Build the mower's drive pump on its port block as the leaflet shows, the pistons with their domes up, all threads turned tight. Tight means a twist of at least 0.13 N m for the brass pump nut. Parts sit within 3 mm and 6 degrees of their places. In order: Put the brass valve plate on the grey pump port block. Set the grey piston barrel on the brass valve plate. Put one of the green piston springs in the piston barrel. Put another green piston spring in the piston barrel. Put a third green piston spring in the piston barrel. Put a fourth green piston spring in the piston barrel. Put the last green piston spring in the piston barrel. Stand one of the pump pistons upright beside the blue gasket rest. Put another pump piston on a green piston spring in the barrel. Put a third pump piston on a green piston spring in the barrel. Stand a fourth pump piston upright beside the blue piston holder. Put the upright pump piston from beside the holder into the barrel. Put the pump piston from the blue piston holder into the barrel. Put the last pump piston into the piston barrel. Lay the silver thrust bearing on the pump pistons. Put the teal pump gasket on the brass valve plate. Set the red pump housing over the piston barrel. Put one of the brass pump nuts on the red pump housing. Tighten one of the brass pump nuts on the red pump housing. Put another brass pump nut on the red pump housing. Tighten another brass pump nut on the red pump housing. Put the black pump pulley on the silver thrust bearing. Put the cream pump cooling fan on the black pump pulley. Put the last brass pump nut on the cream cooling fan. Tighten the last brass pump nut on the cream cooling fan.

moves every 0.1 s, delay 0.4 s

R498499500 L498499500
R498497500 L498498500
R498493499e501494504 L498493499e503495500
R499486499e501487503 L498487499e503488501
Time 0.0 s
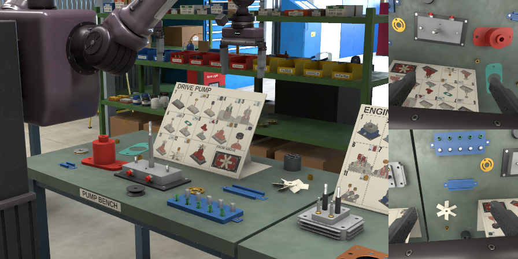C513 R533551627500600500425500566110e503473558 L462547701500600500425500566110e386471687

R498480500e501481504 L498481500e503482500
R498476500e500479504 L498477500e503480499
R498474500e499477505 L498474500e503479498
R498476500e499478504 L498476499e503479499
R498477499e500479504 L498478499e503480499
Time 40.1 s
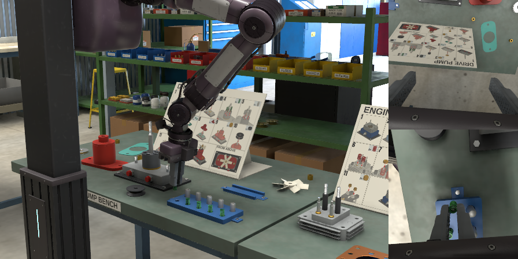C513 R485625631490599510569500573010e540512582 L491507741500600500427500569110e415432730

R485486546
R485489546
R485494545
R486497541
R490498531
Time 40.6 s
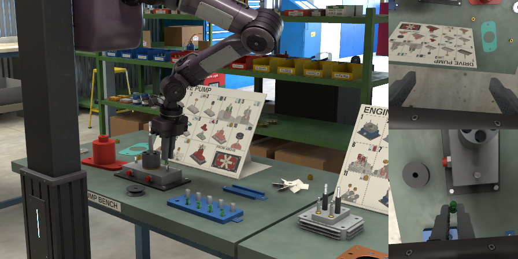C513 R478614656490599510569500573010e541520608 L492507741500600500427500569110e415431730

R494499519
R496500508
hold
hold
hold
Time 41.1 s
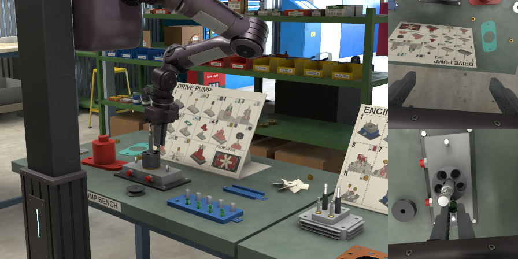C513 R472612677490599510569500573010e536524627 L491508741500600500427500569110e415431730

hold
hold
R500499499
R500499498
hold
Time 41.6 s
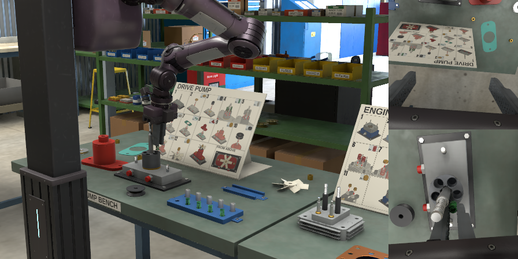C513 R471612678490599510569500573010e536524628 L491507741500600500427500569110e415431730

hold
R499500499
hold
R498500499
R497501498
R495502496
R494504495
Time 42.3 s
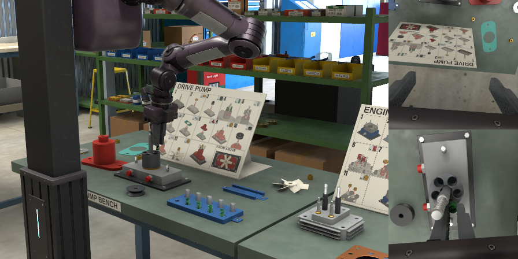C513 R471612678490599510569500573010e536524628 L491507741500600500427500569110e415431730

R495505496
R497506497
R499507499
R499509499
R499508499
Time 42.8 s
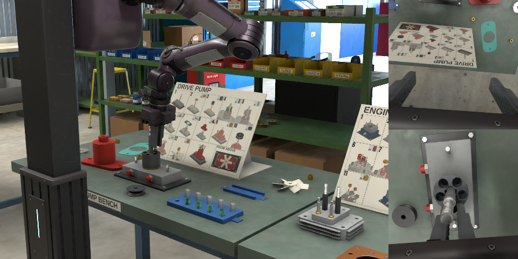C513 R469614677490599510569500573010e535526628 L491507741500600500427500569110e415431730

R499505500
R499503500
R499501499
hold
hold
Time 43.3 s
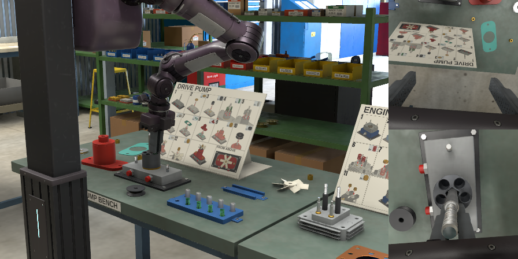C513 R469618677490599510569500573010e534527627 L491507741500600500427500569110e415431730

R500500499500500500510
R500500499500500500507
hold
R499499500
hold
R500495499
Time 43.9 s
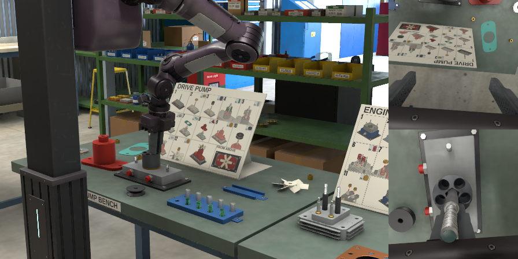C513 R469619676490599510569500573014e534527627 L491507741500600500427500569110e415431730

R501491497
R503488491
R507487483500501500509
R511491472
R515497462500501500500
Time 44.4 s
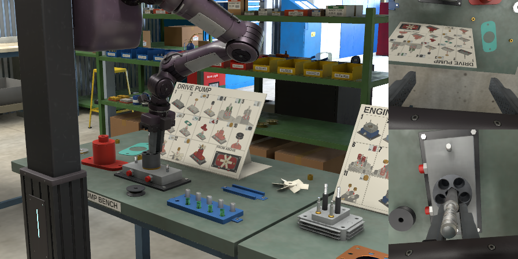C513 R470617676490599510569500573017e535527627 L491507741500600500427500569110e415431730

R517502456500502500500
R518505455
R519506455500501500500
R518506455500502500500
R517508455
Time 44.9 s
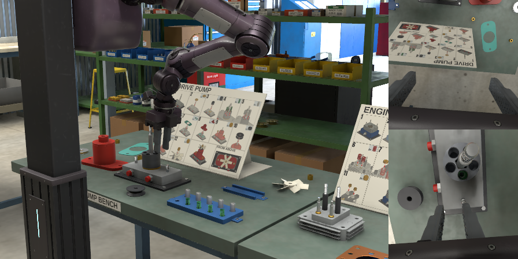C513 R476614660490599510570500571026e541521609 L491507741500600500427500569110e415431730

R517510455500501500500
R517511456500502500500
R517512457
R516514460500501500500
R514515464500501500500
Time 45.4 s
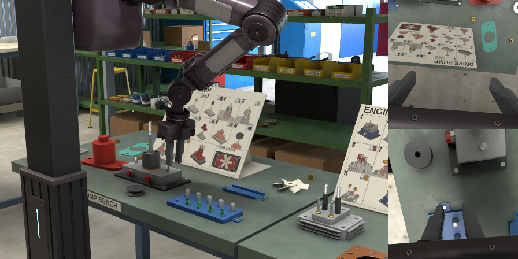C513 R487618635490599510572500569026e540509580 L491507741500600500427500569110e415431730

R510511474500501500500
R506507484500501499500
R502503493
R499500498
hold
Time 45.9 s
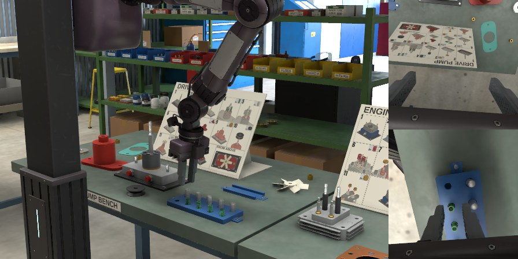C513 R495625615490599510574500567026e534500565 L491507741500600500427500569110e415431730

hold
hold
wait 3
R498500501
hold
hold
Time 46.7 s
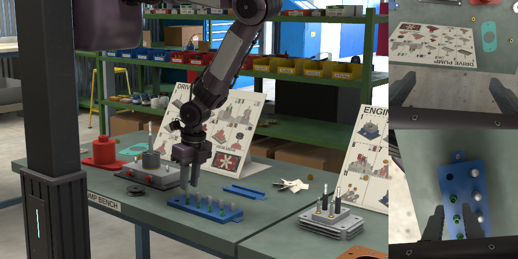C513 R496626613491599510574500567026e534500565 L491507741500600500427500569110e415431730

R499499499
R499501499
R498504500
R498510500
R499516500
R499518500
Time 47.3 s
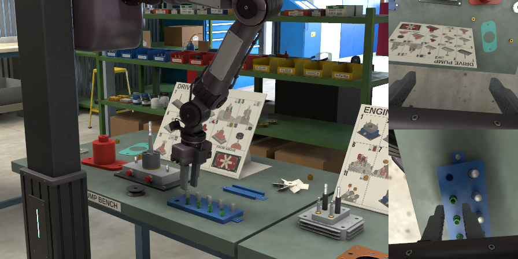C513 R495626613491599510574500567026e534500565 L491507741500600500427500569110e415431730

R499515500e505511513
R499511500
R499506500500500500500
R498502499
hold
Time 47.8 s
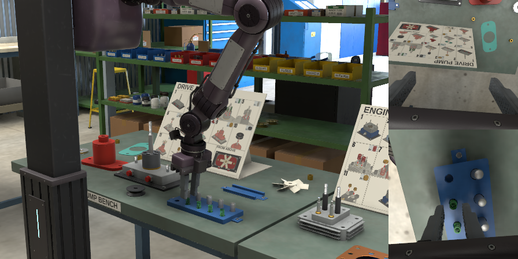C513 R495634613491599510574500567026e536506570 L492507741500600500427500569110e415431730

hold
R499500500500500500474
hold
hold
hold
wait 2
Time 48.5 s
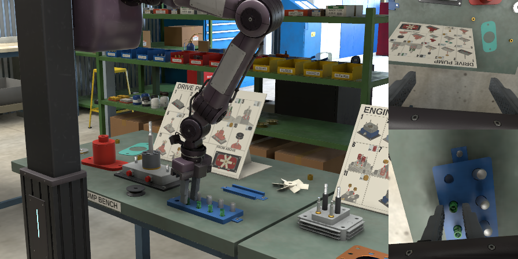C513 R495636613490599510574500567026e537508571 L491507741500600500427500569110e415431730

hold
hold
R498495500
R497491502500501500500
R495485508500505500500
R490479517500510500500
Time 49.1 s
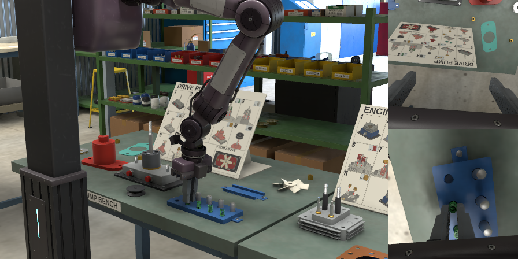C513 R495636613490599510574500567010e537508571 L491507741500600500427500569110e415432730

R485477527500516500500
R481478534500520500500
R479480539500522499500
R479482540500523499500
R478484541500524500500
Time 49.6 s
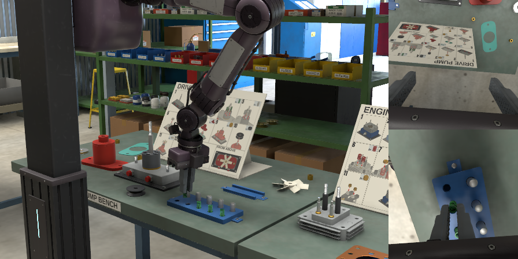C513 R492628620492599512584501555010e537506571 L491507741500600500427500569110e415432730

R477487541500523500500
R477489541500523500500
R477489542500524500500e489538549
R477491541499524500500e481540552
R477492541499523500500e473540552
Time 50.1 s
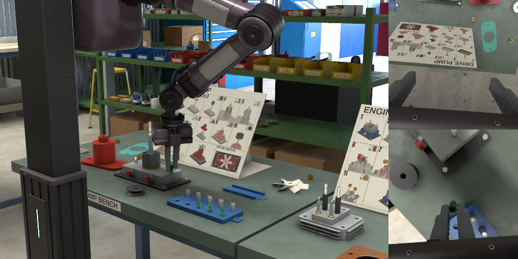C513 R481618642498599514599500515010e539518586 L492507741500600500427500569110e415431730

R478493539499522500500e471533552
R481493535500520499500e476519555
R486495525500515499500e486504547
R491497515500510500500e494496532
R496498506500505500500e498496516
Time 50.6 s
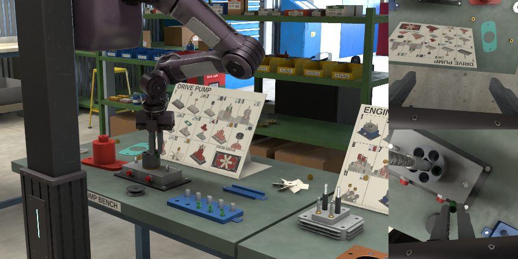C513 R469614666503599513596501472010e528539613 L491508741500600500427500569110e415431730

R499499500e500498505
hold
hold
hold
hold
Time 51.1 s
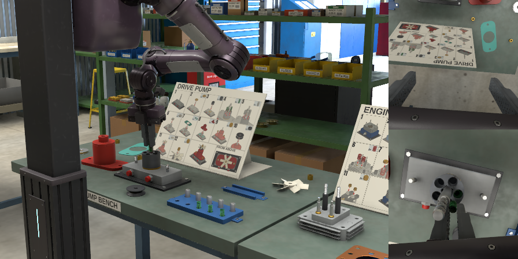C513 R465612674506599513590500457010e524539628 L491507741500600500427500569110e415431730

R497500501
R496501502e500496508
R495503502e500494511
R494505502e500495510
R495506501e500496508
R498507500e502495506
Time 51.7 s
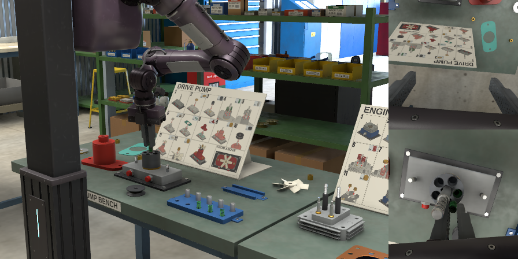C513 R464612674506599513590500457010e524539629 L491507741500600500427500569110e415431730

R500508500e502494504
R500508499e501495503
R500506499500500500500
R499504499
R499502499
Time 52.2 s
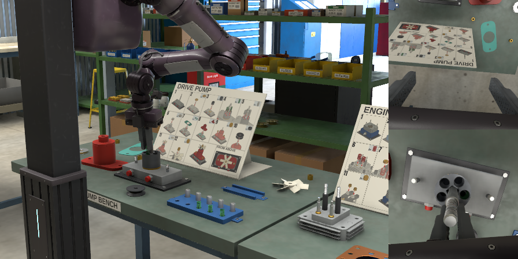C513 R463616675506599513590500457010e524536633 L491507741500600500427500569110e415431730

hold
hold
hold
hold
R500499499
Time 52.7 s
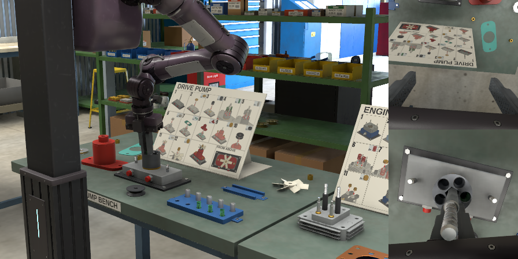C513 R463619675506599513590500457010e524536633 L491507741500600500427500569110e415431730

hold
hold
R500500499500500500510
R500500499500500500507
hold
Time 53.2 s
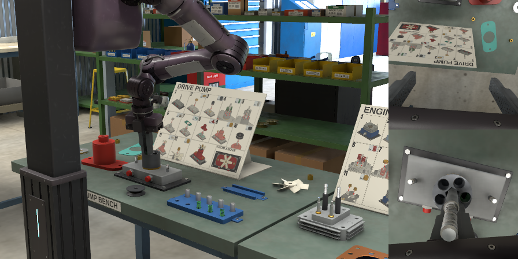C513 R463619675506599513590500457010e525536633 L491507741500600500427500569110e415431730

R499499499
hold
hold
R499499499
R499495498e502496504
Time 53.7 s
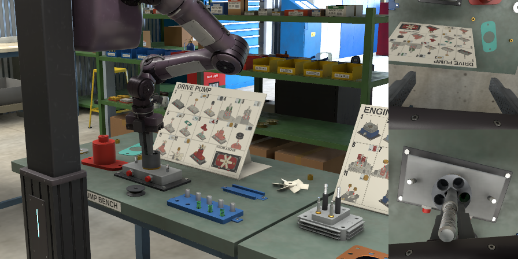C513 R463619675506599513590500457012e525536633 L491507741500600500427500569110e415431730

R500490496e504492507
R504486489500502500500e510485507
R510486479500504500509e516480502
R518493466500506500500e521482483
R524500457500508500500
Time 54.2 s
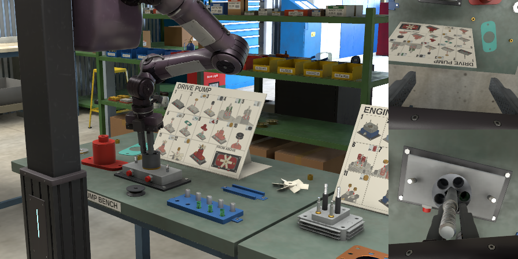C513 R463617675506599513590500457017e526534635 L491507741500600500427500569110e415431730

R527503453500509500500
R527504451500509500500
R527505452500509500500
R526507453499509500500
R525508454500509500500e508466437
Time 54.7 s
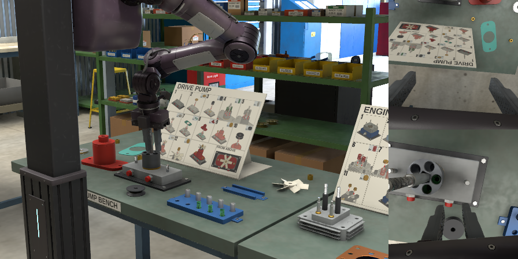C513 R472614659507599512585500447026e537526621 L491507741500600500427500569110e415431730

R525508456501509500500e497468428
R526509455501509500500e485473428
R526512454500509500500e480476438
R525514456500509500500e479481453
R523515460501508499500e484484468
